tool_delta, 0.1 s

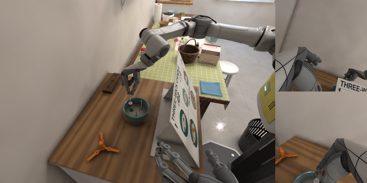R -41 454 469, -8 89 -44, -98 0 18, 0, tips 17 39 135, 18 55 135, 7 47 79, -11 43 70. L 110 321 137, -12 44 89, 98 19 4, 104, tips 9 10 133, 25 -112 135, 6 -113 135, -11 -113 131. Base. Camera 599, -1 70 72, 100 1 0

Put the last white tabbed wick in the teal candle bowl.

R499499504501500500500t500504499i500501501m500500500r500500500 L500500500500500500500 B500500500
